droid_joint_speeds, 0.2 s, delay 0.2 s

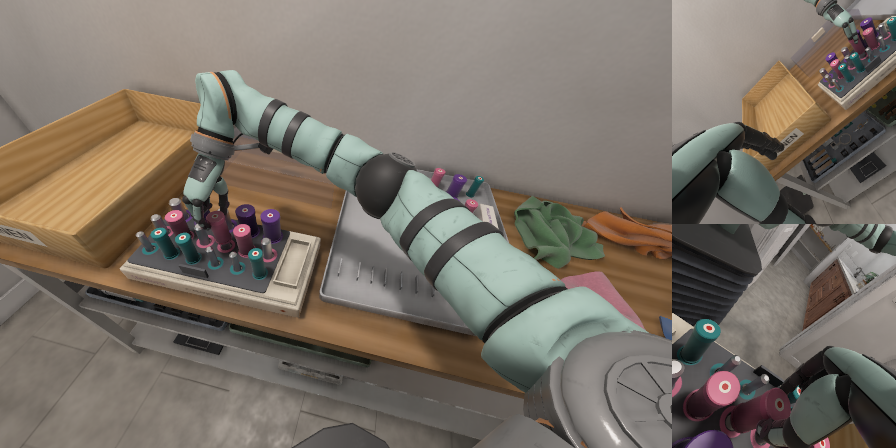R joints 90 27 -51 55 -114 118 60, 558 -18 934, 2 -1 -100, -61 79 -3, 16, tips 13 19 104, 13 58 105, 6 37 56. L joints -24 102 57 99 141 -87 11, 439 432 1094, 0 0 -100, -87 50 0, 81, tips 13 10 103, 18 -89 104, 3 -90 105. Torso joints 182. Base. Head -27 37. Camera 177 -37 1298, 58 -37 -73, -44 -89 9

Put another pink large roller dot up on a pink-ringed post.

[-0.03, -0.02, -0.01, -0.01, 0.00, -0.03, -0.01, 0.99, 0.000, 0.000, 0.000, 0.000, 0.000, 0.000, 0.000, 0.000, 0.000, 0.00, 0.00, 0.00, 0.00, 0.00, 0.00, -0.01, 0.00, 0.000, 0.000, 0.000, 0.000, 0.000, 0.000, 0.000, 0.000, 0.000, 0.000, 0.000, 0.000, 0.00, 0.00, 0.00]
